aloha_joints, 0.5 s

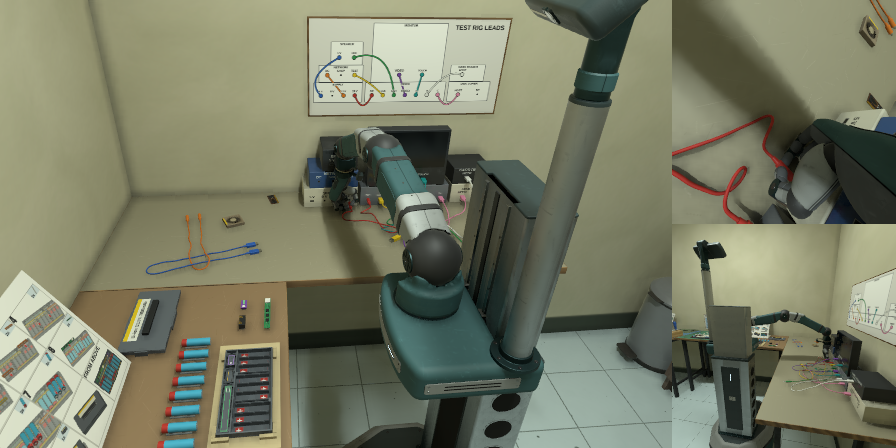R joints 82 68 47 55 -87, 121 -687 832, -58 -19 -79, 81 -4 -58, 0, tips 19 37 106, 19 56 108, 7 45 63. Torso joints 606. Base. Camera 350 765 1633, -10 -85 -51, -99 11 2
[1.435, 1.186, 0.822, 0.961, -1.514, 0.00, 0.019, 0.037, 0.106, 0.019, 0.056, 0.108, 0.007, 0.045, 0.063, 0.606, 0.000, 0.000, 0.000]

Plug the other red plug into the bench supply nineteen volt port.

[1.437, 1.206, 0.780, 0.983, -1.517, 0.00, 0.020, 0.051, 0.098, 0.022, 0.041, 0.097, 0.007, 0.045, 0.063, 0.606, 0.000, 0.000, 0.000]
